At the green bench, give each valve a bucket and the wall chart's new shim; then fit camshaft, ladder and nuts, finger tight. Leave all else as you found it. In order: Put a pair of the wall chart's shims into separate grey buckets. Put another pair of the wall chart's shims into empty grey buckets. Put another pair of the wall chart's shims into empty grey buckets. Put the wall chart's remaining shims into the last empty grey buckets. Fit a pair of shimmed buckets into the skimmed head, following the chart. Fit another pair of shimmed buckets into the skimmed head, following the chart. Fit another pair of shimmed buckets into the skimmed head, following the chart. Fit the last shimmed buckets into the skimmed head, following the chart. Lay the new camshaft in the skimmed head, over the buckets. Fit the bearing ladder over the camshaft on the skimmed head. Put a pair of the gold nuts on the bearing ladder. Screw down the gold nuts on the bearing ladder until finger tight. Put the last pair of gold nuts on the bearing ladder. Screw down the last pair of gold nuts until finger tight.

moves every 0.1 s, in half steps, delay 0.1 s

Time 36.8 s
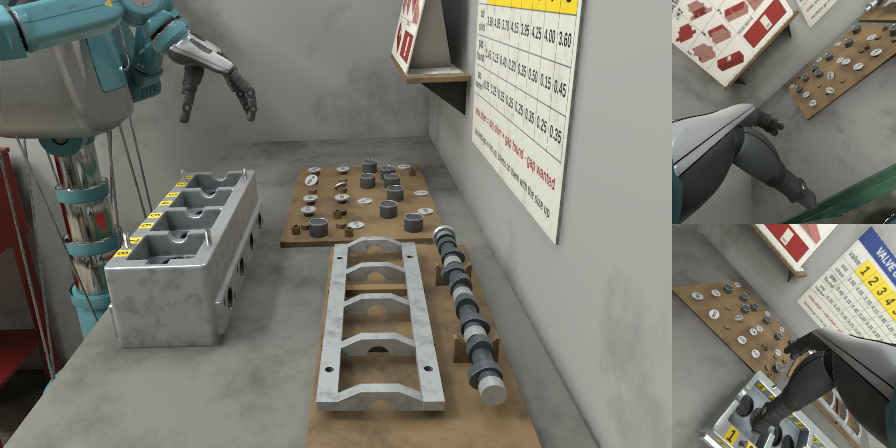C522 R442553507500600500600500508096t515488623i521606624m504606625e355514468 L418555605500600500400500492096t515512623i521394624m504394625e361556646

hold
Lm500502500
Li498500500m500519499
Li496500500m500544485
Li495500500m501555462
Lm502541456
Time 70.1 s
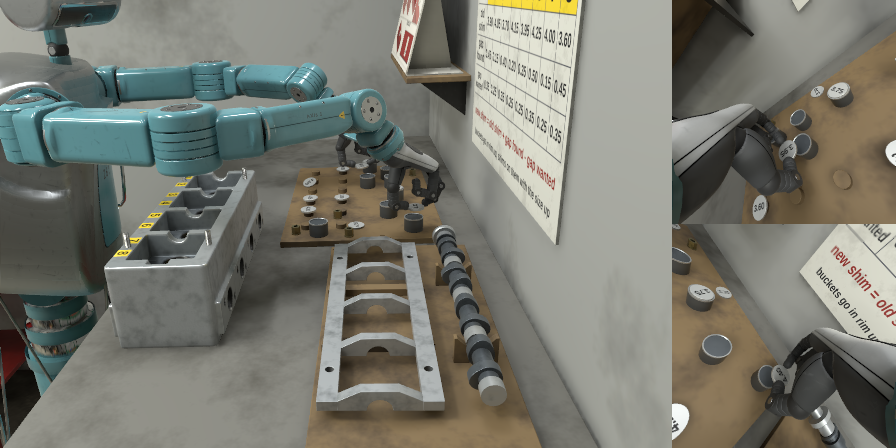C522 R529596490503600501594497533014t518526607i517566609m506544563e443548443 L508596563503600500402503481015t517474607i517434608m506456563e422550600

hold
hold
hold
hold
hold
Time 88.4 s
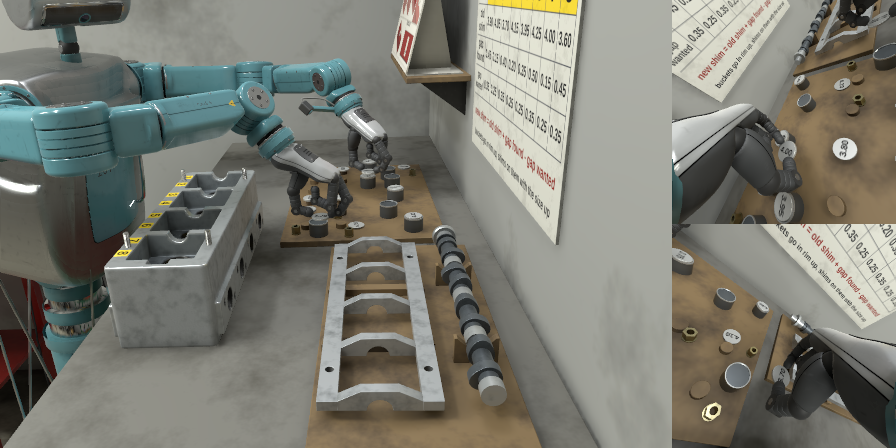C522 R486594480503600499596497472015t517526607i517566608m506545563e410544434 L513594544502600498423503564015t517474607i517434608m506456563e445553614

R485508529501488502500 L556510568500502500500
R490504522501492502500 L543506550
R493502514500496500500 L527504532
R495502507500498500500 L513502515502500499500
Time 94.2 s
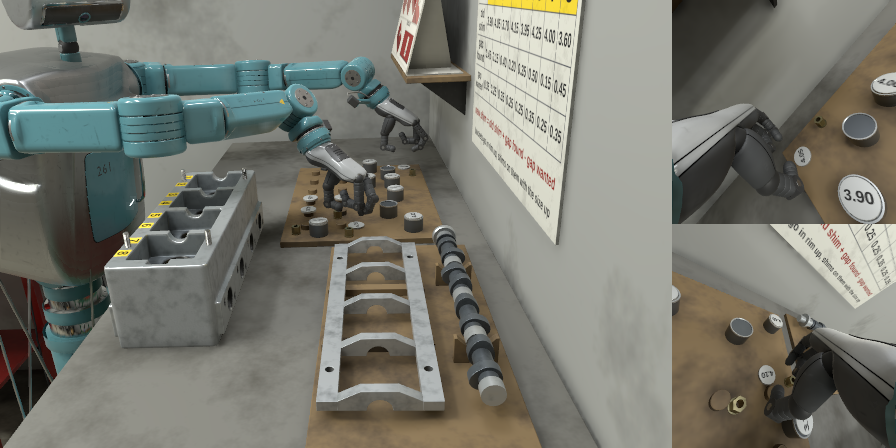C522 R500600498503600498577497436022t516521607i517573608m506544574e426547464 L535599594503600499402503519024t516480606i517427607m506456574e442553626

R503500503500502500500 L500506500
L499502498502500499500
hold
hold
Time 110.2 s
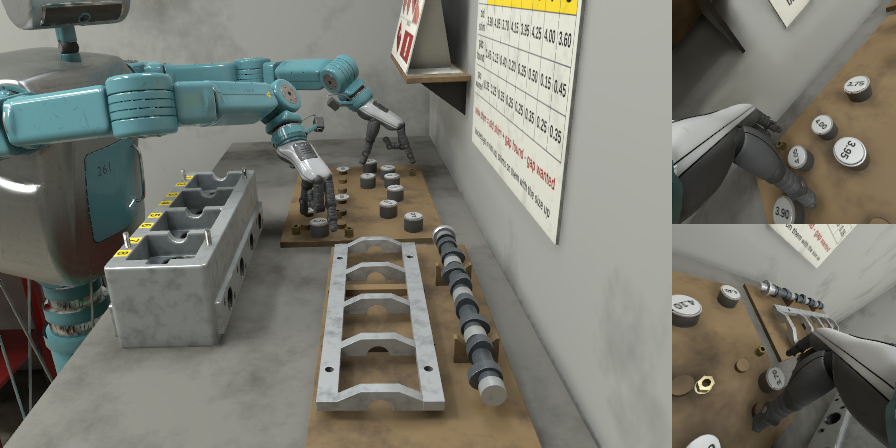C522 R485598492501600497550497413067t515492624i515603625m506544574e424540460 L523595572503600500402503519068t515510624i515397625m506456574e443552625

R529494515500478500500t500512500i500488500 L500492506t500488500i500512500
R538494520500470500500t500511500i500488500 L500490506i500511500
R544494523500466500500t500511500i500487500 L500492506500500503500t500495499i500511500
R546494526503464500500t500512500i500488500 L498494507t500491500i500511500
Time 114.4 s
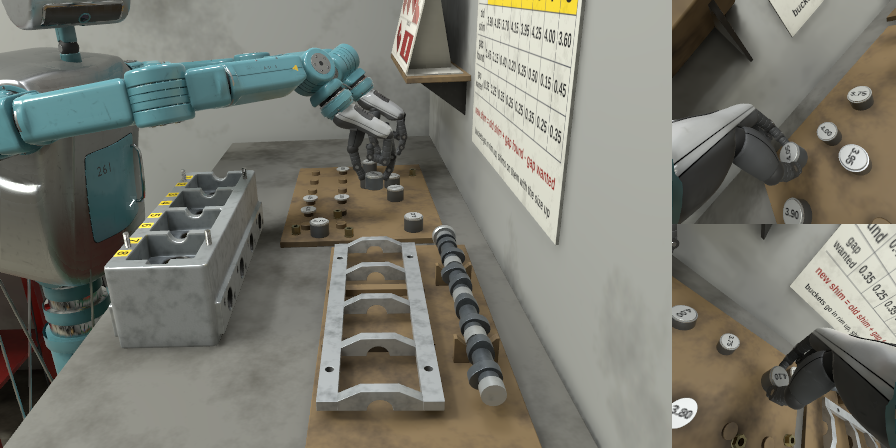C522 R511584513501600500598498481017t515525624i516570625m506544564e427537474 L524588572501600499402502518017t515475624i516431625m506456564e443548624

R493484501 L500488500
Lm500499499
hold
hold
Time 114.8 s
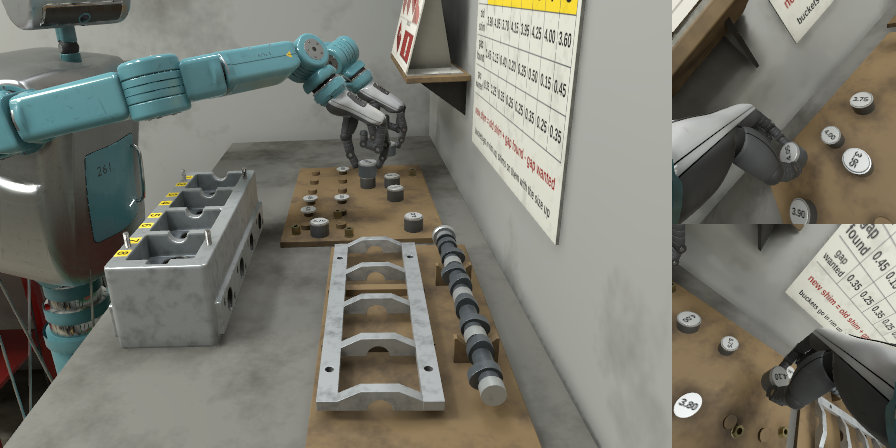C522 R509579514501600500598499481017t515525624i516570625m506545563e426535472 L524585572501600499402501518018t515475624i516431625m506456563e443547623

B499497500
B497489500
B493478501
B489466501
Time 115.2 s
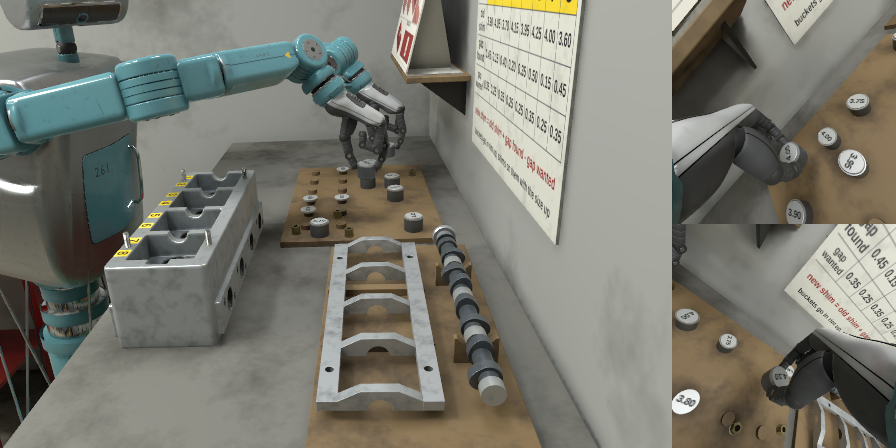C522 R508579511501600499598499481017t515525624i516570625m506545563e426535470 L522586569501600499402501518018t515475624i516431625m506455562e442547621

B486456501
B484449501
B482444501
B481441501
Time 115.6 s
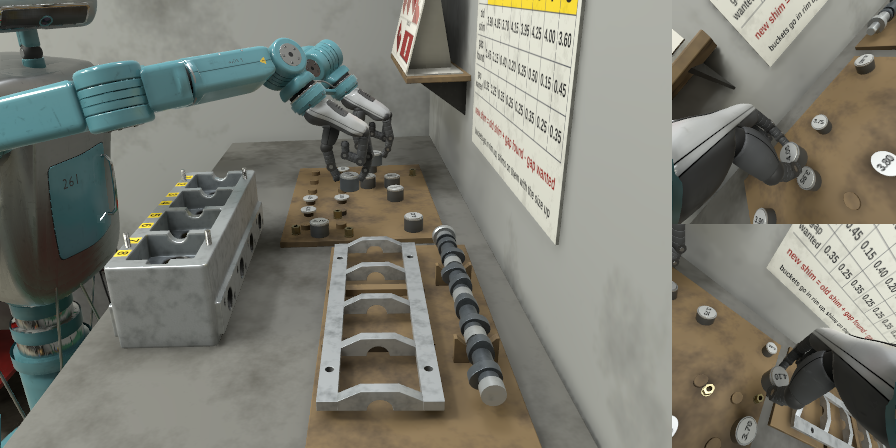C522 R498579492501600500598499482017t515525624i516570625m506545563e417535453 L513585550501600499402502518018t515475624i516431625m506455562e434547604

B481441501
Lt502488497i501512497 B482444501
B484448501
B486455501
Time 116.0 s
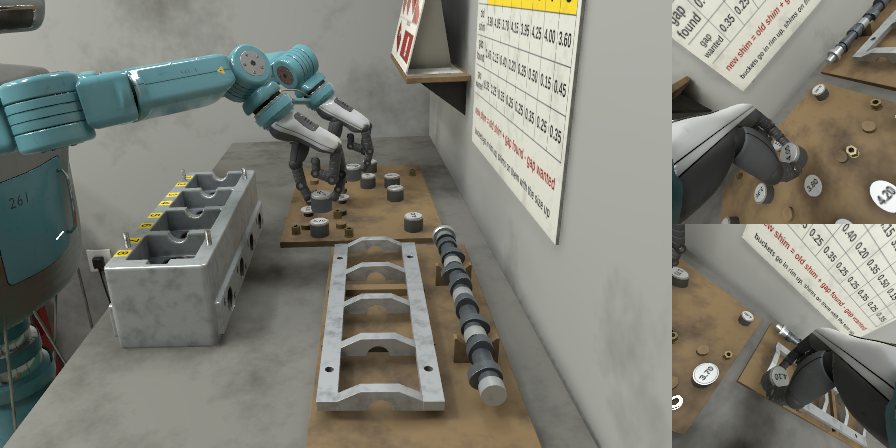C522 R486579468501600500598499482017t515525624i516570625m506545563e406535429 L501585526502600500402502518018t516475624i516431625m506455562e421547580

B489464500
B492474500
B495485500
hold
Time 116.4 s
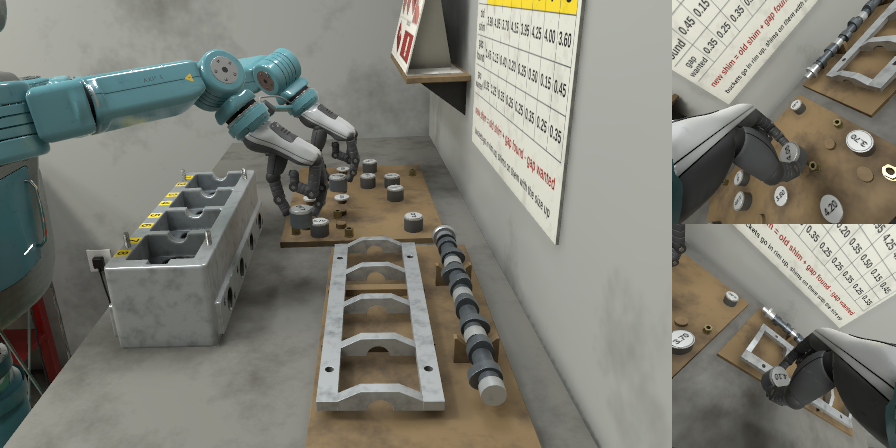C522 R480579453501600500598499482017t515525624i516570625m506545563e398535412 L494585512502600500402502518018t516475624i515431625m506455562e414547564

hold
hold
hold
R499498498
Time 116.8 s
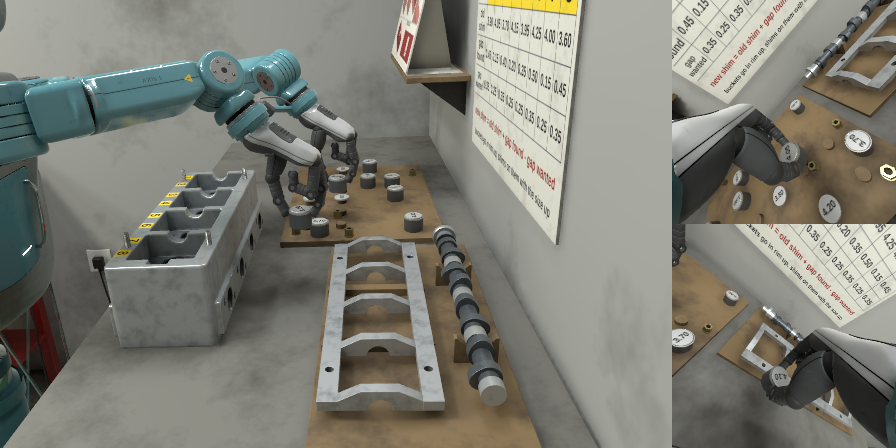C522 R480579454501600500598499482017t515525624i516570625m506545563e398535412 L494585512501600499402502518018t516475624i515431625m506455562e413547563

hold
hold
R485494505500498500500
R469486511500496500500
R448478516499494498500
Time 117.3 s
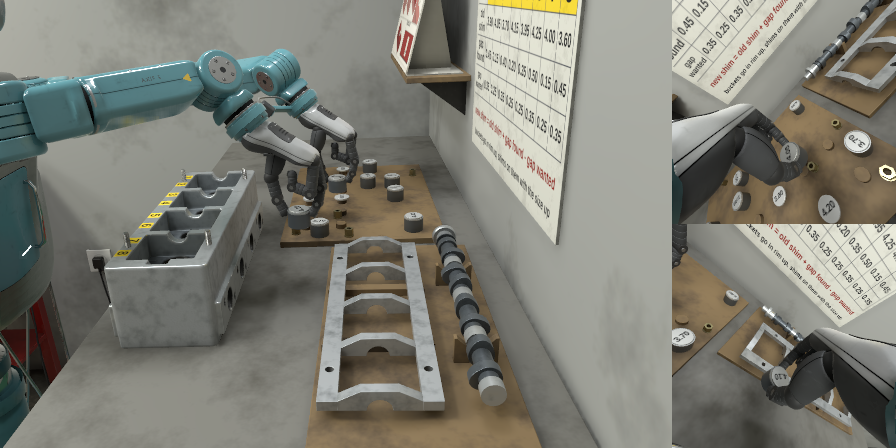C522 R479579454501600500598499482017t515525624i516570625m506545563e398534411 L494585512501600499402501518018t516475624i515431625m506455562e413547563

R432472522499492498500
R420466527500492500500
R413464531500490500500e481466469
R411462532500490500500e480460477
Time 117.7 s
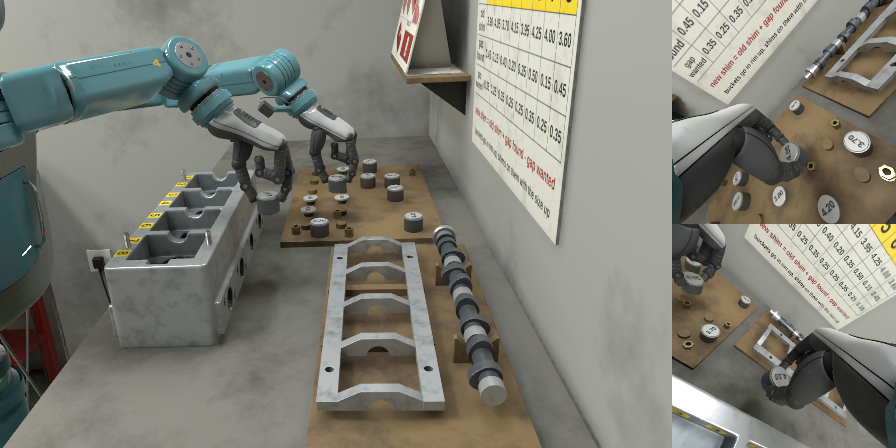C522 R465573458502600499599497488017t515525624i516570625m506545563e395530403 L494585512501600499402502518018t516475624i515431625m506455562e413547563

R411464529500490500500
R417466527500490500500
R427472526498492501500
R446478520498494501500
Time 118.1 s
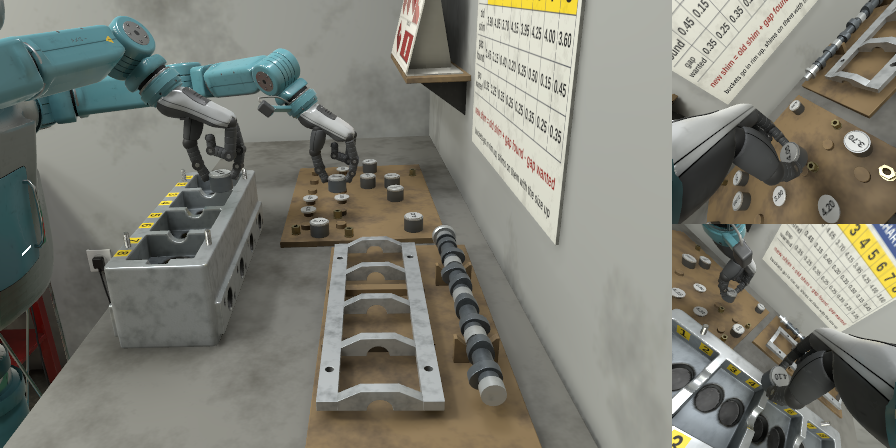C522 R447566464504600499600496495017t515525624i516570625m506545563e391523398 L494585512501600499402502518018t516475624i515431625m506455562e413547563

R464484513
R483492504501498502500
hold
hold
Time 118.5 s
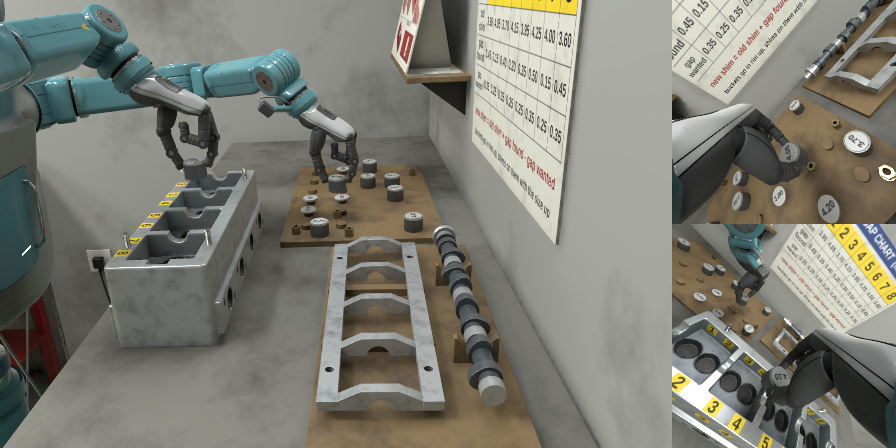C522 R438562467504600499600496498017t515525624i516570625m506545563e389520398 L494585512501600499402502518018t516475624i515431625m506455562e413547563

hold
hold
R498500501
hold
hold
R500498500
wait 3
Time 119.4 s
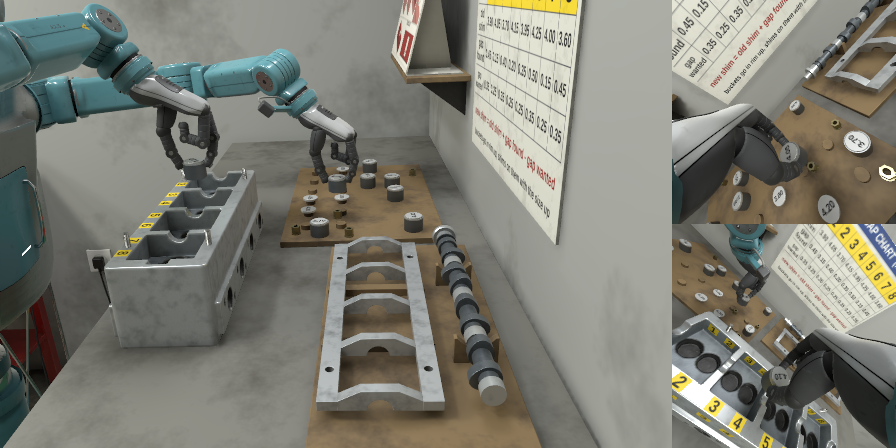C522 R438562467503600499600497498017t515525624i516570625m506545563e389520398 L494585512501600499402502518018t516475624i515431625m506455562e413547563

R500514500 Lt500487497
R498530501e504508502
R498546501e507514502
R498554501e508520501
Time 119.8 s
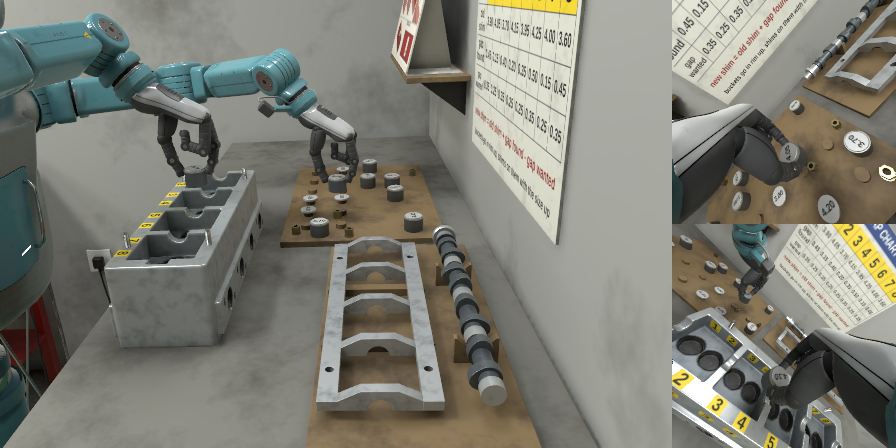C522 R438565468503600499600497498017t515525624i516570625m506545563e390521398 L494585512501600499402502518018t516475624i515431625m506455562e413547563

R498554501
R500546500500502500500
R500536500
R498528501500500500500
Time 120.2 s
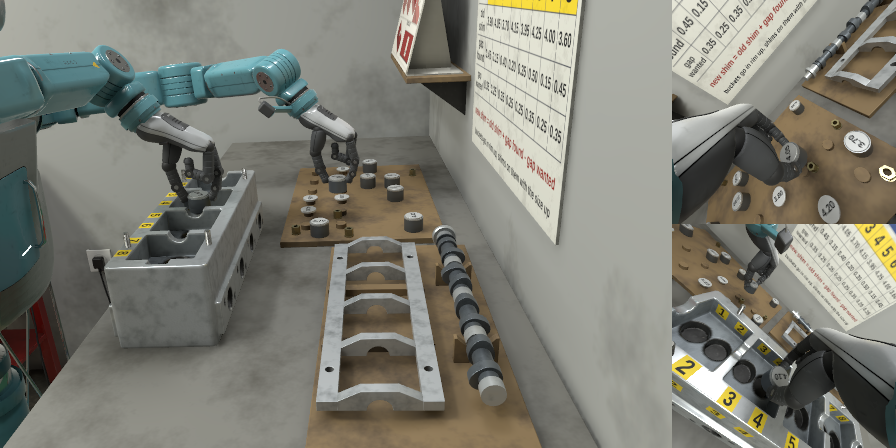C522 R438577468503600499600497498017t515525624i516570625m506545563e392526397 L494585512501600499402501518018t515475624i515431625m506455562e413547563

R500516500
hold
hold
hold
hold
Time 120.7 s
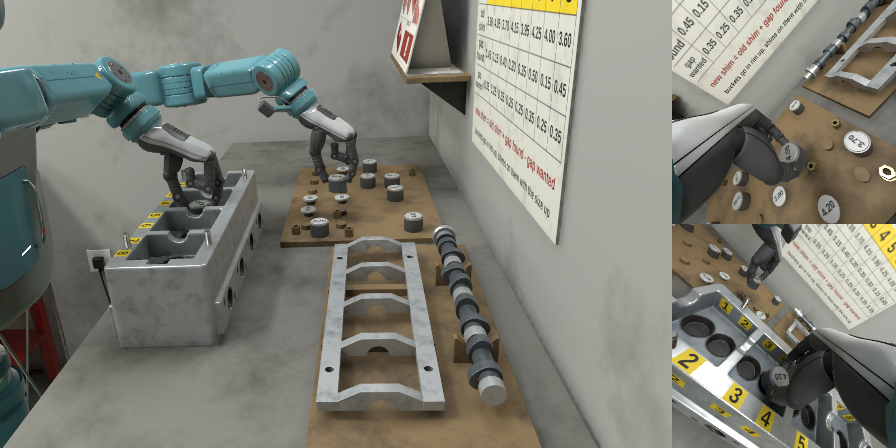C522 R438580468503600499600497498017t515525624i516570625m506545563e392528398 L494585512501600499402502518018t515475624i515431625m506455562e413547563

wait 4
R499502498
R500504497
R500506497
R500506500
R500506500
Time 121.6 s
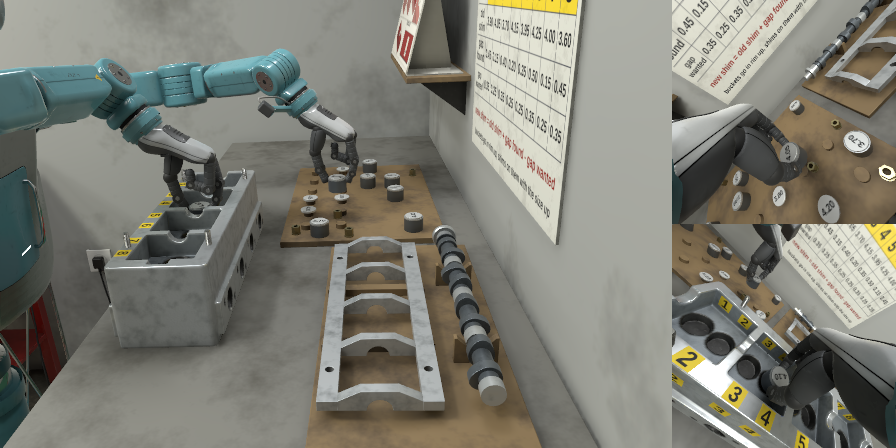C522 R438581467503600499600497498017t515525624i516570625m506545563e392528397 L494585512501600499402502518018t515475624i515431625m506455562e413547563

R500506500
R500504500
hold
hold
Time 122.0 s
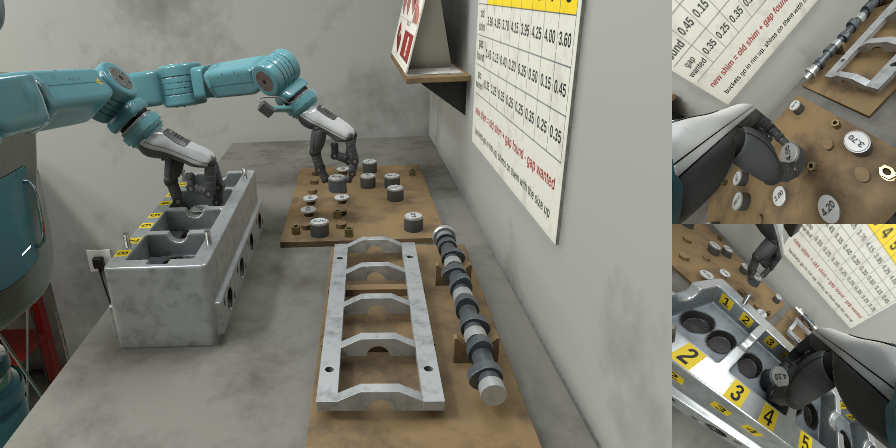C522 R438582467503600499600497498017t515525624i516570625m506545563e393529397 L494585512501600499402502518018t515475624i515431625m506455562e413547563

hold
hold
R500504500
R500510500
R498510501t501511498
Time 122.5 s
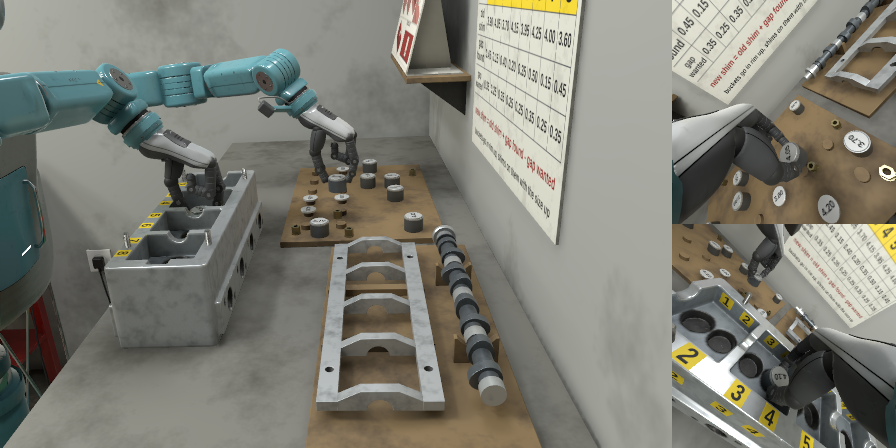C522 R438583467503600499600497498017t515525624i516570625m506545563e393529397 L494585512501600499402502518018t515475624i515431625m506455562e413547563

R500510500t501508499i501491498
R500506500t500503499i500497499
Rt500500499i500501500
Rt500499500i500501500
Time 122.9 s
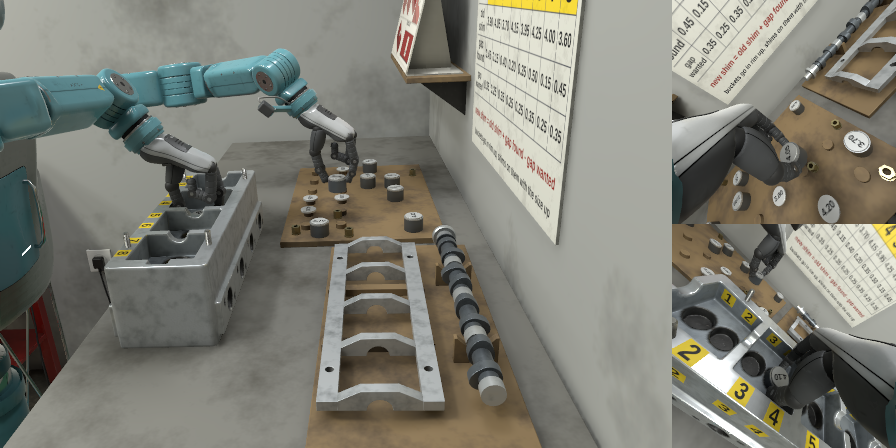C522 R438585468503600499600497498018t515524624i516570625m506545563e393530397 L494585512501600499402502518018t515475624i515431625m506455562e413547563

Rt500498500i500502500
Rt500498500i500502500
Rt500497500
hold
Rt500497500
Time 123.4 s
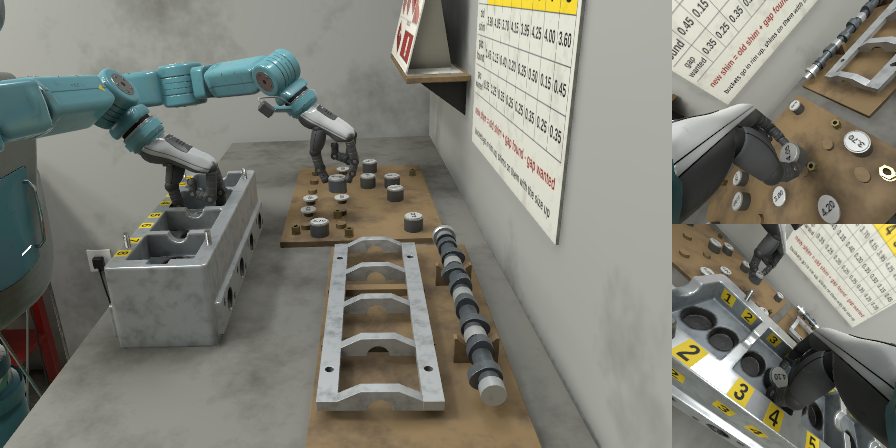C522 R438585468503600499600497498021t515523624i516573625m506545563e393530397 L494585512501600499402501518018t515475624i515431625m506455562e413547563

Rt500496500
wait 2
R497484500t500496500 L500480500
R497462500 L497460497
R497434500t500496501e489462502 L487438488
R500418497t500499501m500499503e484454500 L475428477500498500500e498480494
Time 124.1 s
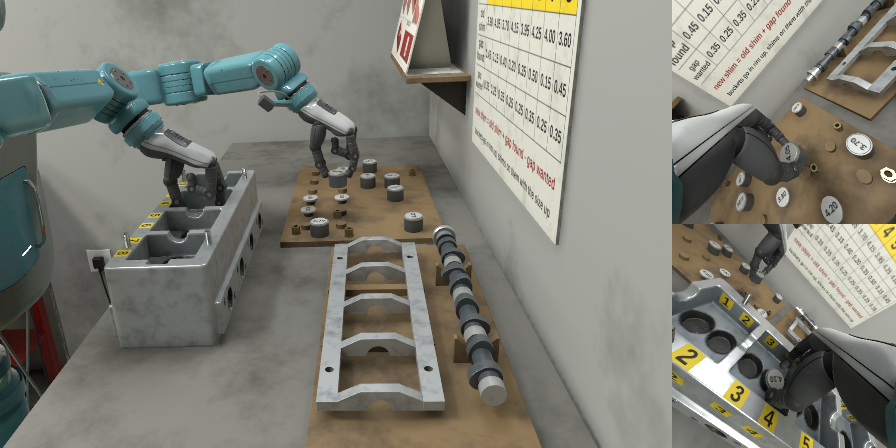C522 R438581468503600499600497498023t515521624i516573625m506545563e392529397 L494582512501600499402502518018t515475624i515431625m506455562e413545562

R506410482m500500506e480458489 L455442454500496500500e498468494
R510416460t500499500i500503500m500500506e474466473 L438466435500494500500
R518438432m500500506 L427484425500494500500
R523468411m500499505 L425496422500494500500
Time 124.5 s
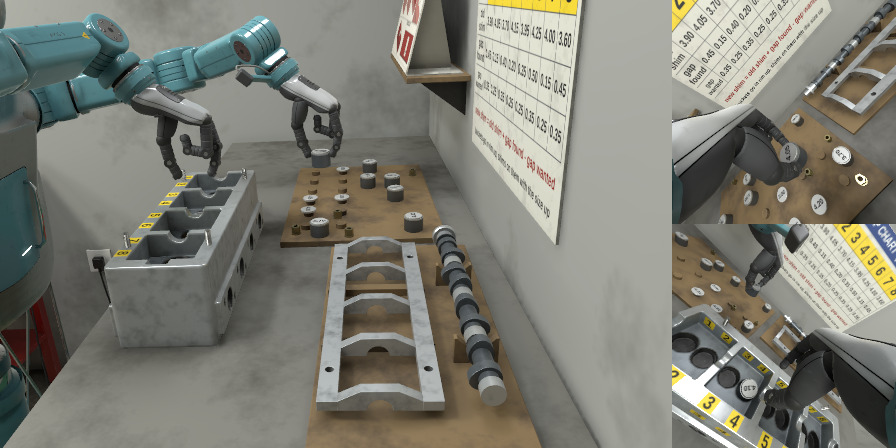C522 R439563463503600499600497498025t515519625i516574625m506544568e388520395 L485570503502600499401502515018t515475624i515431625m506455562e413539561

R528490401t500499500m500499504 L425500422501494502500
R529500399 L426500424500494503500
R526500398 L426500424498494501500
R526500401e465516448 L425500422498494501500e503486452
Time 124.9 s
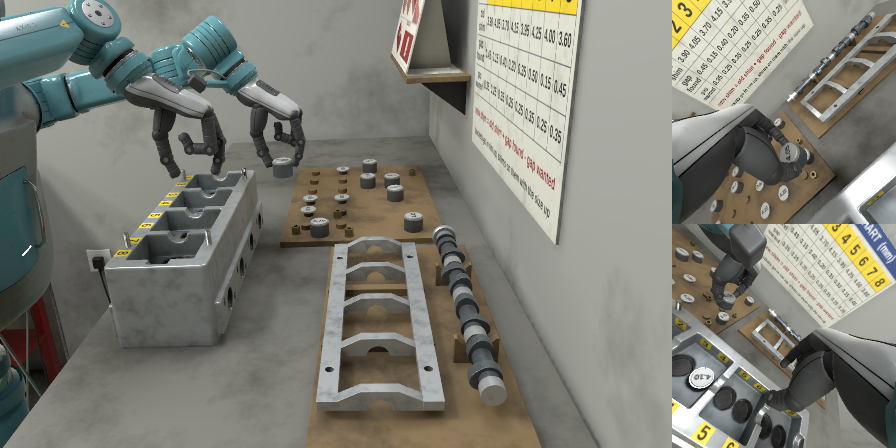C522 R445559443503600500600497498027t515518624i516576625m506543573e382523381 L469569486502600500401502511018t515475624i515431625m506455562e414537555

R527500406e468514457 L425500422500494500500t502487497e501482446
R523500414e471514464 L425498422500494500500
R516500436 L426500424
R510500460 L427502425500496503500
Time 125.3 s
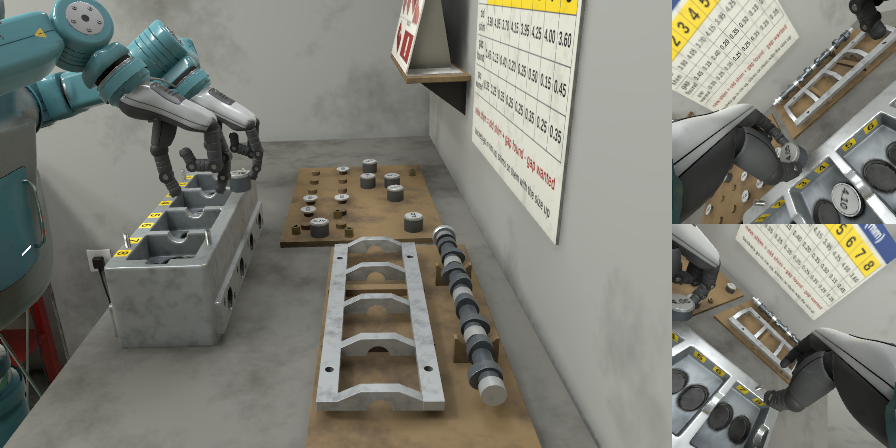C522 R450559423503600500600497498027t515518624i516576625m506543574e375527371 L453569469502600499400502506018t516475624i515431625m506455562e414534543

R506502482 L435508434498494501500
L447516445
L468532469500498500500
L488542489
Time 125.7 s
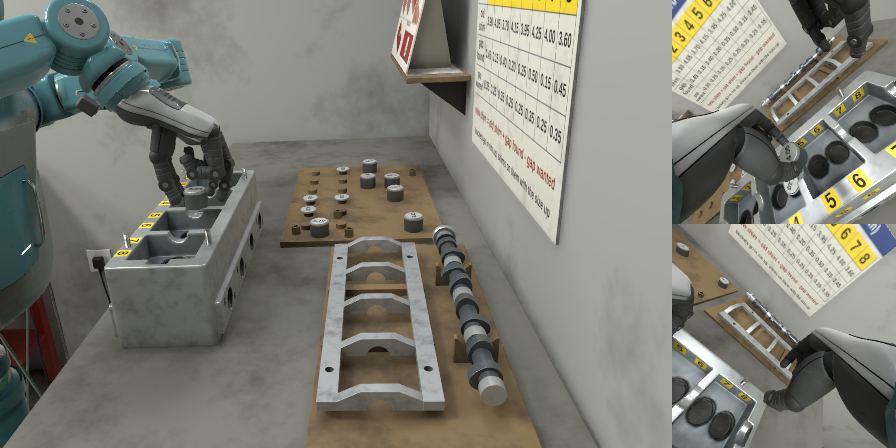C522 R452559418503600499600497498027t515518624i516576625m506543574e373528369 L439571455502600499400502503018t516475624i515431625m506455562e413534530

L500542500
L501534502
R500498500 L500520500
hold
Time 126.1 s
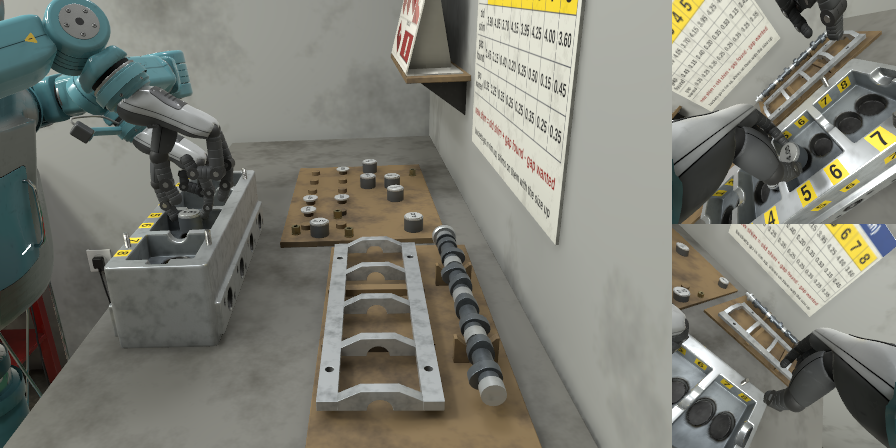C522 R452559418503600499600497498027t515518624i516576625m506543574e373528369 L438580454502600499400502502018t516475624i515431625m506455562e414538528

hold
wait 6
L501502502
L503504503
L503506503e501498504
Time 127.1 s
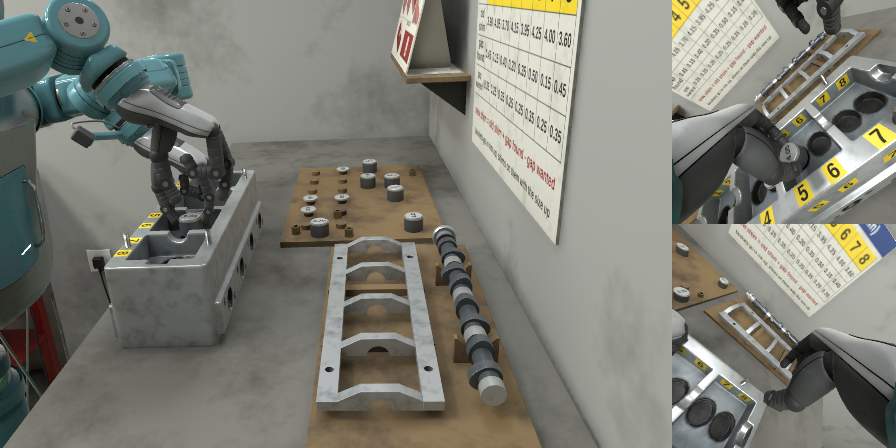C522 R452559418503600499600497498027t515518624i516576625m506543574e373528369 L438581454502600499400502502018t516475624i515431625m506455562e414539528

L501506502e500496500
L500506500
L500506500
hold
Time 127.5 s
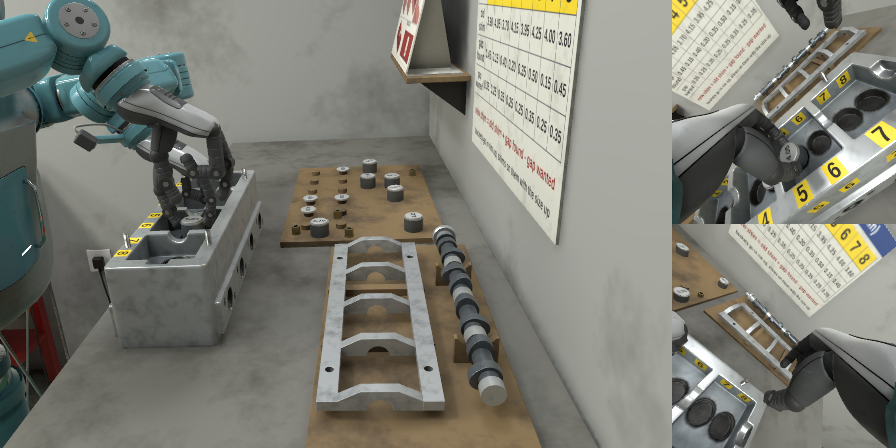C522 R452559418503600499600497498027t515518624i516576625m506543574e373528369 L438582454502600499400502502018t516475624i515431625m506455562e414539529

hold
hold
hold
hold
L500504500
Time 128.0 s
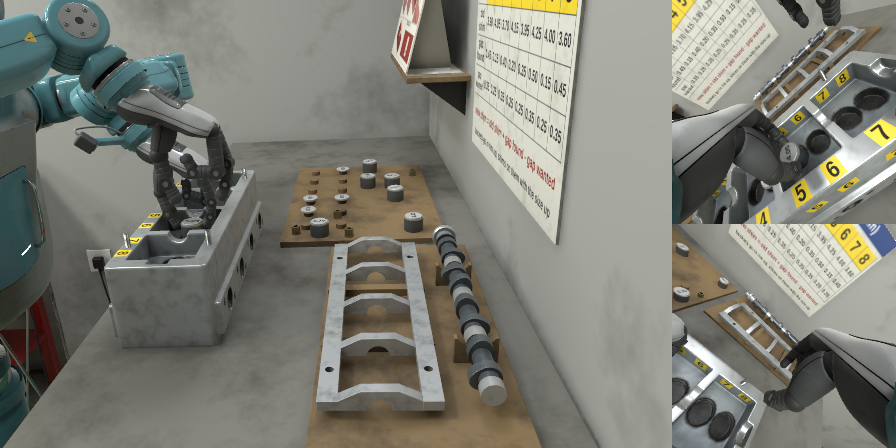C522 R452559418503600499600497498027t515518624i516576625m506543574e373528369 L438583454502600499400502502018t516475624i515431625m506455562e414539529

L500508500
L500510500
L500510500t500490498i501509498
L500506500t500497500i500503500
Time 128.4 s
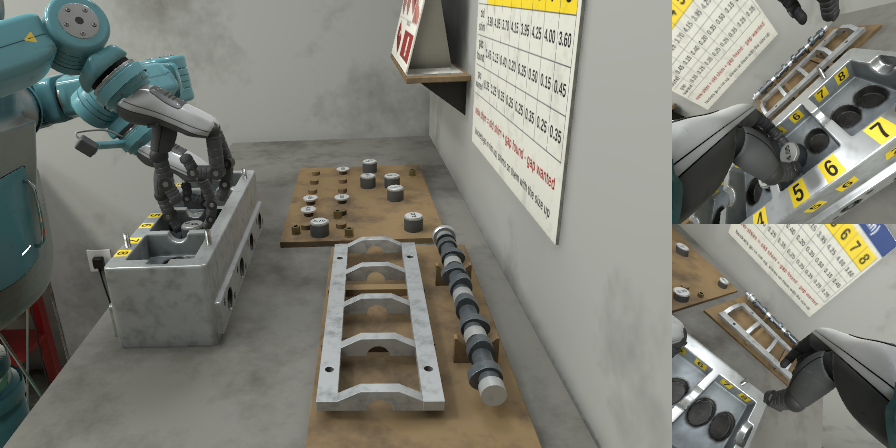C522 R452559418503600499600497498027t515518624i516576625m506543574e373528369 L438584454502600499400502502018t516475624i515431625m506455562e414540529

Lt500501500i500499500
Lt500501500i500499500
Lt500502500i500498500
Lt500502500
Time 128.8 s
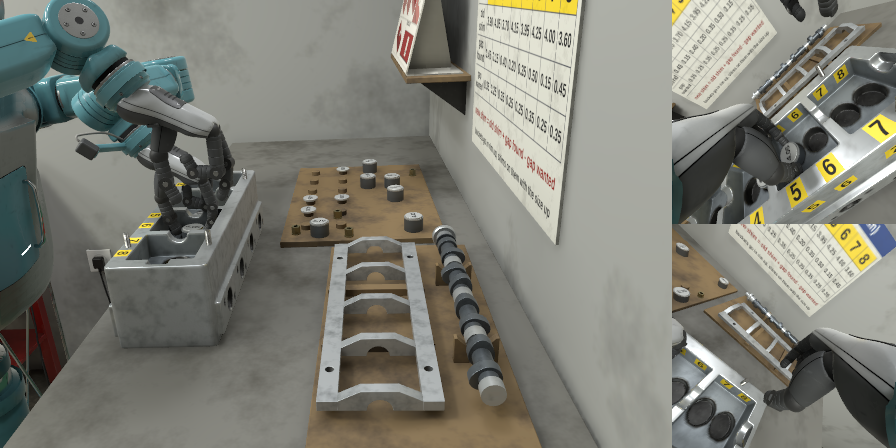C522 R452559418503600499600497498027t515518624i516576625m506543574e373528369 L438585454502600499400502502020t516477624i515429625m506455562e414540529

hold
hold
hold
Lt500502500
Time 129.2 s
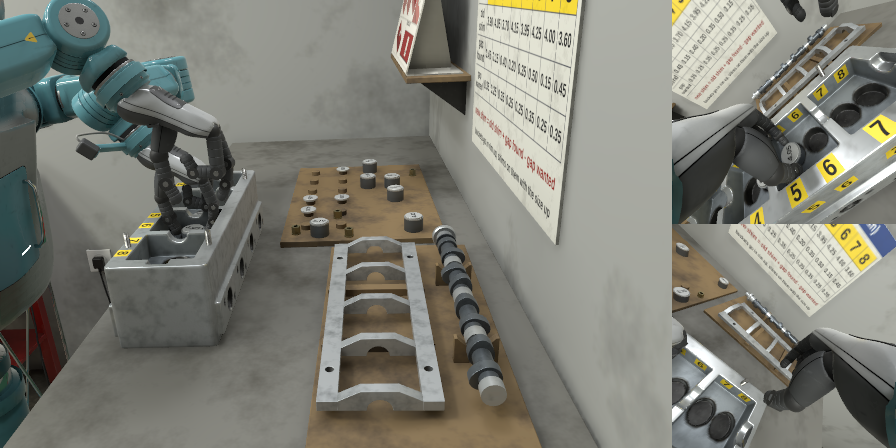C522 R452559418503600499600497498027t515518624i516576625m506543574e373528369 L438585454502600499400502502022t516478624i515428625m506455562e414540529

hold
hold
L500484500
L501464502
L516444510500498500500m500501502
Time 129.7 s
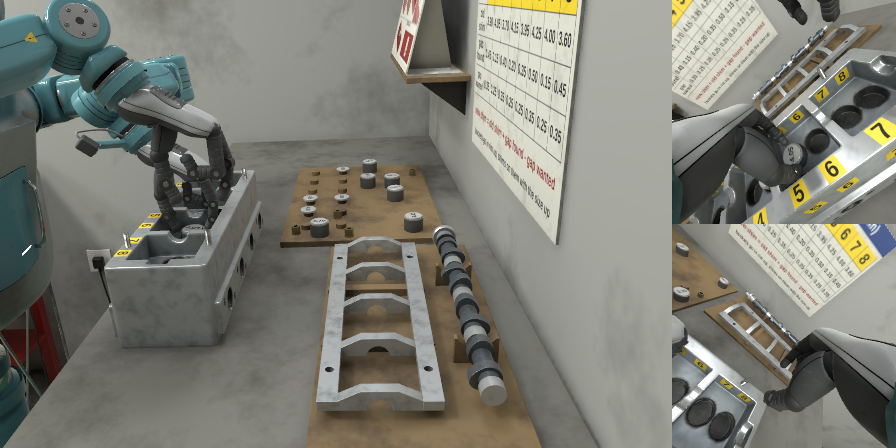C522 R452559418503600499600497498027t515518624i516576625m506543574e373528369 L438582454502600499400502502023t516479624i515428625m506455562e414540529

L534438521500494500500t500502500i500498500m500501506
L557452535500490500500t499503500i500496500m500502507
L576474548501488502500m500501507e501484526
L587490554502488499500m500500506
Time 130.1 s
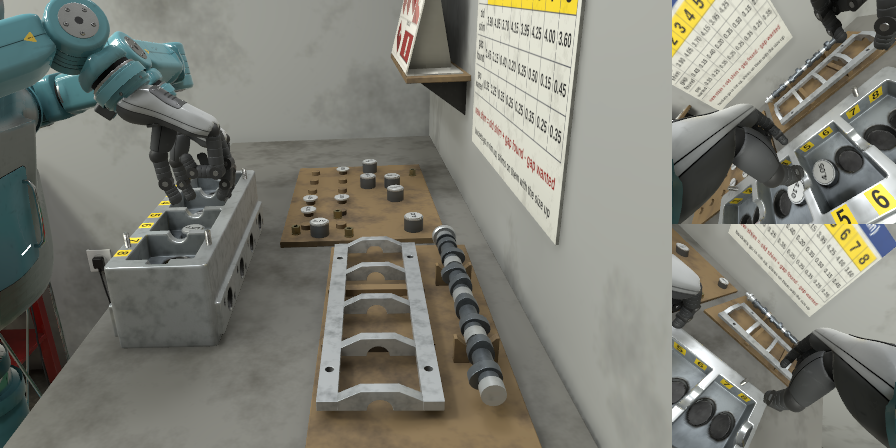C522 R452559418503600499600497498027t515518624i516576625m506543574e373528369 L447572460501600499400501497026t516481624i515425625m506457569e414535531

R500500500 L588498553502486499500
L588500553500486500500m500499503
L588502553500486500500
L587510554500486500500
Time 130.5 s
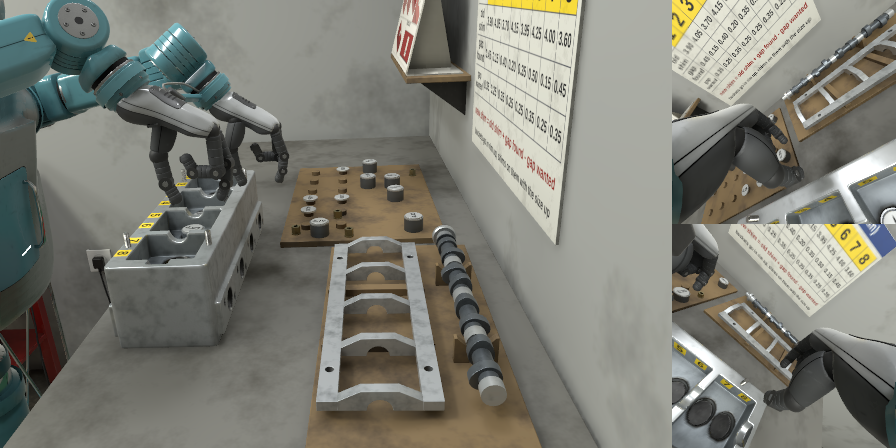C522 R452559418503600499600497498027t515518624i516576625m506543574e373528369 L466571471501600500401501487028t515482624i515424625m506457574e414535536

L581522551502488499500
L562542539500492497500
L538560523500494497500e506526500
L519556510
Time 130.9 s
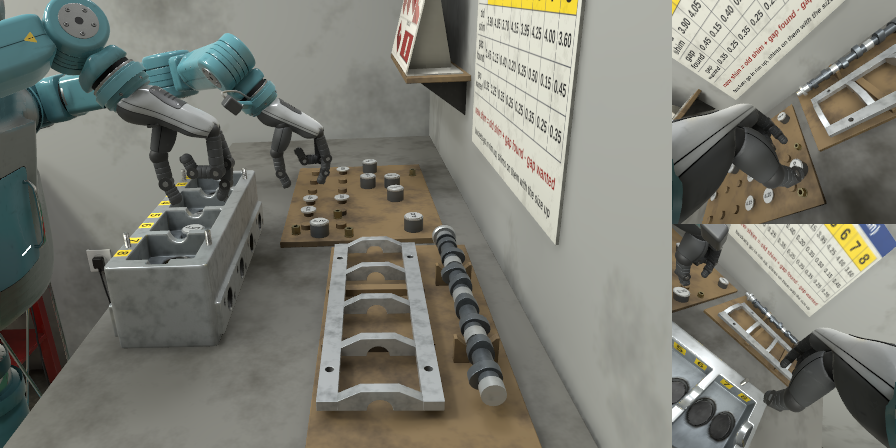C522 R452559418503600499600497498027t515518624i516576625m506543574e373528369 L481578481501600500402501480028t515482624i515424625m506456574e415538536

L505540503
L501520502500500500500
L500508500
hold
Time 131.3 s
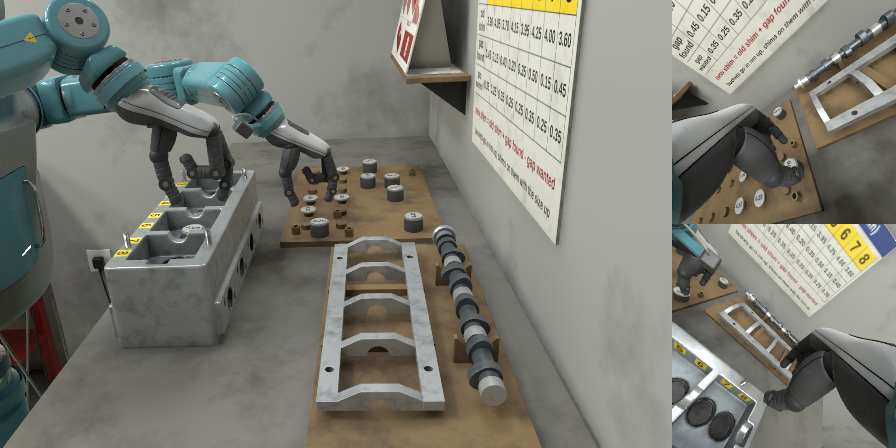C522 R452559418503600499600497498027t515518624i516576625m506543574e373528369 L483585482501600500402501478028t515482624i515424625m506456574e416542537

hold
B501501500
B504507503
B511517507
B518529512
